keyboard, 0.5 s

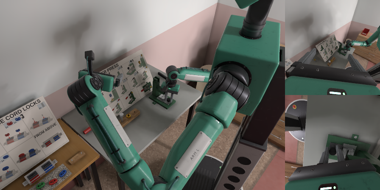R 179 1037 1080, -4 99 -10, -94 0 33, 24. L -135 512 671, 13 39 91, 98 10 -19, 110. Base. Camera 1081, 0 68 74, 100 -1 0

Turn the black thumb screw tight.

R> a3 w2 e48 x9
